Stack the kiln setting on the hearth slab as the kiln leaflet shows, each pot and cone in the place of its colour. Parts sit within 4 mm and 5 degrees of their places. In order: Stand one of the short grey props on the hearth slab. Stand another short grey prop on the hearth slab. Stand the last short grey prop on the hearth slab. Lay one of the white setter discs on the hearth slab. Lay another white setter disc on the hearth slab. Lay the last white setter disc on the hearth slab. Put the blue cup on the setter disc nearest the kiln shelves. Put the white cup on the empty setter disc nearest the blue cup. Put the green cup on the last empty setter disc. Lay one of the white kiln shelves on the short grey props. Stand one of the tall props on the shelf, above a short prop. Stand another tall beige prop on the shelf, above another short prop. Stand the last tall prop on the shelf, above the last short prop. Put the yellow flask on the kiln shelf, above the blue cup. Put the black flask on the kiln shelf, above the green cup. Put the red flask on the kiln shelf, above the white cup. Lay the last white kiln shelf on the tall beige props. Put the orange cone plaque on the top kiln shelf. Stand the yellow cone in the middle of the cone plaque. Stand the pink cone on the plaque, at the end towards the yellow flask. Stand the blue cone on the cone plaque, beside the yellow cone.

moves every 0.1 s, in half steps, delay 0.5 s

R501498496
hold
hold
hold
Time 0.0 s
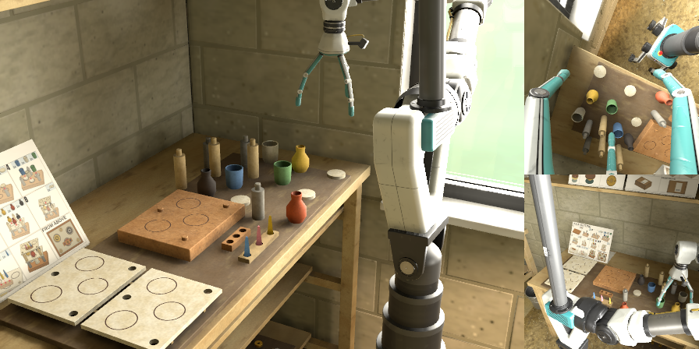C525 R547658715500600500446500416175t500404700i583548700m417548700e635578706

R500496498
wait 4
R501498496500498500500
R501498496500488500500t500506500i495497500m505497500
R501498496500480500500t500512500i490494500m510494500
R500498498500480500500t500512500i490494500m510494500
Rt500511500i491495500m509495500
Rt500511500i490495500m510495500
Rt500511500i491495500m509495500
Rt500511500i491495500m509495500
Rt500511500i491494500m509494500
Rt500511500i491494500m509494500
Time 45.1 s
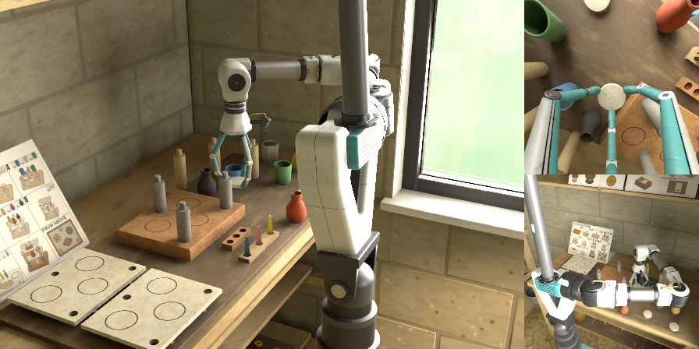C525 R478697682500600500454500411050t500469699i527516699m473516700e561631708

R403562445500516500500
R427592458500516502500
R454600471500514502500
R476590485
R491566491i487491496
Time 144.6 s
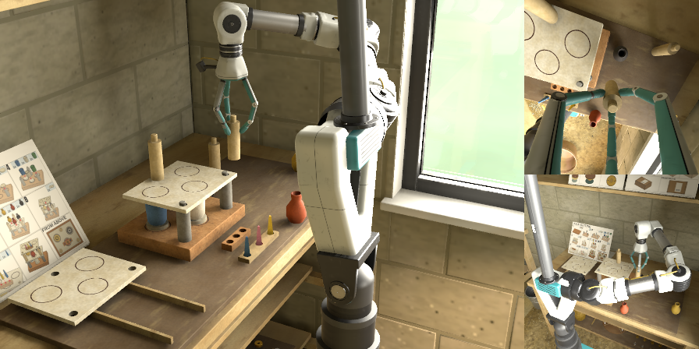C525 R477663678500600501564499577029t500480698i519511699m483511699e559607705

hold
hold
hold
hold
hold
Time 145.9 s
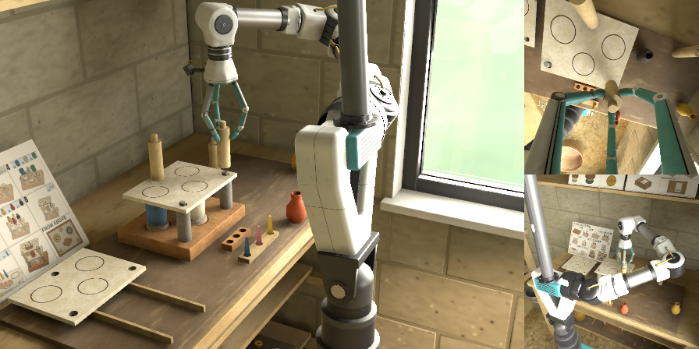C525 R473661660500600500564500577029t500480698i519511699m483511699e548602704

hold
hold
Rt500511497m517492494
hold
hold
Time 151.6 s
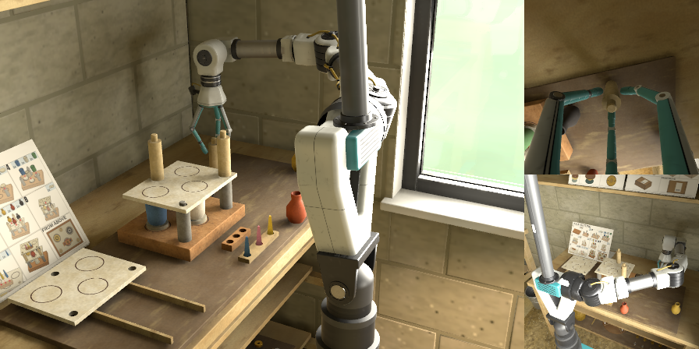C525 R460699732500600500594500534037t500476700i522512699m478513699e546619707

Rt500514496i486493495m513493495
R502486496t500516495i482490493m517490494
R501464494t500514496
R498432486i483489493
R497402474e502464496
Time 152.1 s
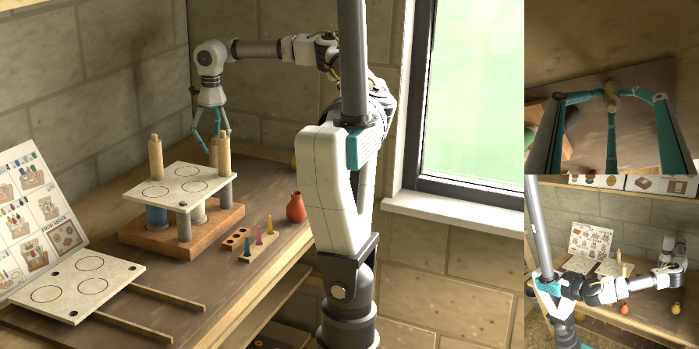C525 R460699732500600500594500534032t500478700i519510700m480511700e546619707

R497382456t500513496
R496378434
R494386412
R491400392
R490416378
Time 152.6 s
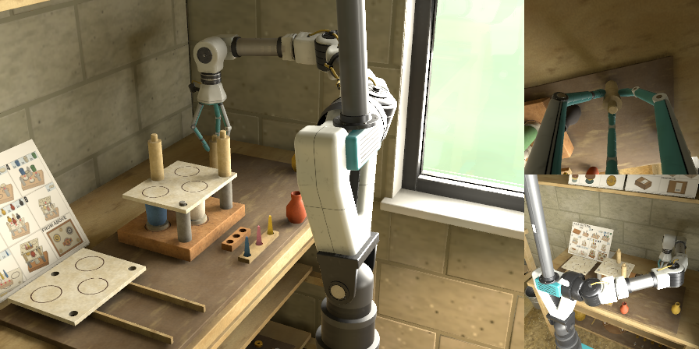C525 R460694731500600500594500534029t500481699i518511699m481512699e547617707

R488432366e491468491
R490448360
R489458356
R489468354
R489472352
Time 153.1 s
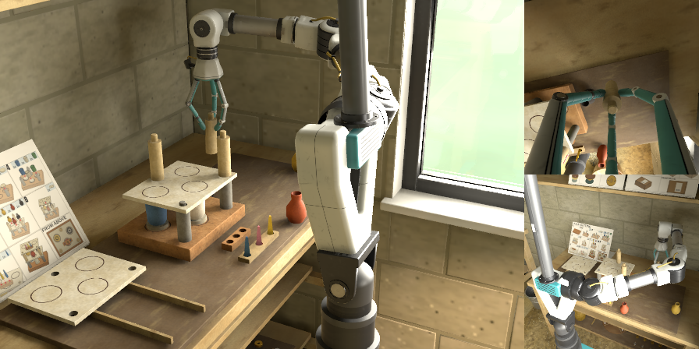C525 R459673717500600501594500534029t500481699i518511699m481512699e547608705

R489476352e460474485
R489476352e454472481
R489476352e451466478
R489476350
R489478350m517489494
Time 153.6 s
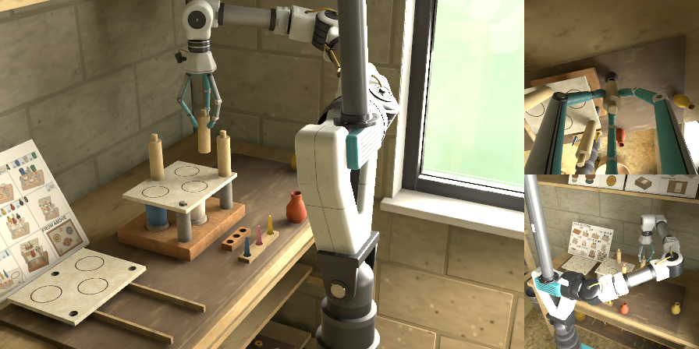C525 R456664690500600501594500534029t500481699i517511699m481512699e542603703

R489480352
R489482352
R489484352e428468456
R489490352e426468450
R489498356e425470446
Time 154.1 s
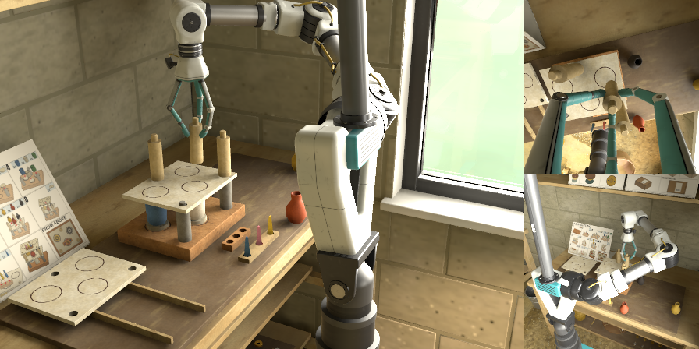C525 R454659661500600501594500534029t500481699i517511699m481511699e531596698

R491510374e432482452
R493522404e450492466
R497524438
hold
R500506486
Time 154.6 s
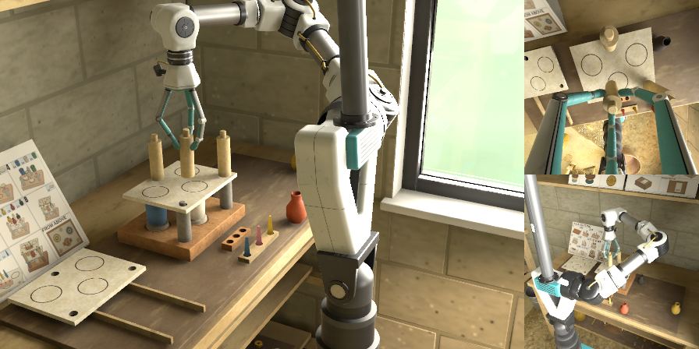C525 R451657632500600501594499534029t500481699i517511699m481511699e516589688

R502500496t500512497i483489494m518490494
hold
R502498498
hold
hold
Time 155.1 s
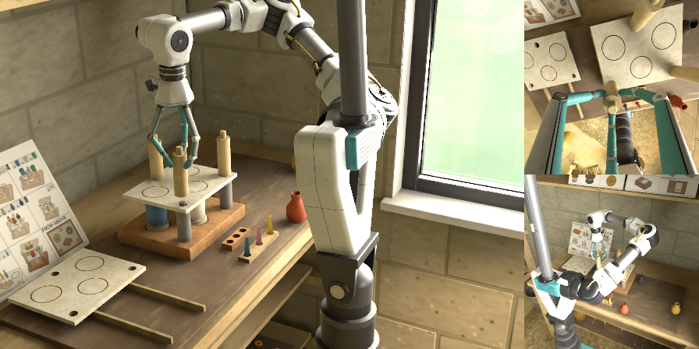C525 R450661617500600501594500534029t500481699i517511699m481511699e508587683

R500508498500500498500
R500518498500500496500
R498524498
R500524498
R500522496
R502518496
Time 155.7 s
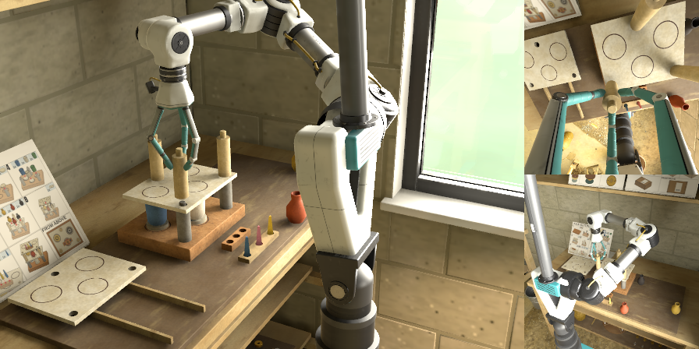C525 R450661617500600500594500534029t500480699i518510699m482511699e508588683

R502512496
hold
hold
R500500498
R500500498
